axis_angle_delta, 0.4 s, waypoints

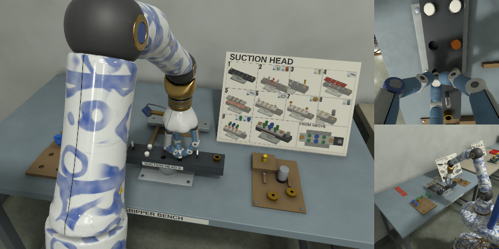R 474 -123 951, -1 0 -100, 71 -71 -1, 9, tips 0 -13 146, 10 6 146, -11 6 146. Base. Camera -140 -131 1494, 81 -1 -59, -1 -100 1

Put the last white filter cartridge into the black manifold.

position: 0.0 0.1 -0.7; rotation: -0.65 0.37 -0.66 0.2; gripper: 0.0; thumb: 0.0 1.0 -0.5; index: -1.3 -0.7 -0.8; middle: 1.3 -0.7 -0.8
base: 0.0 0.0 0.0
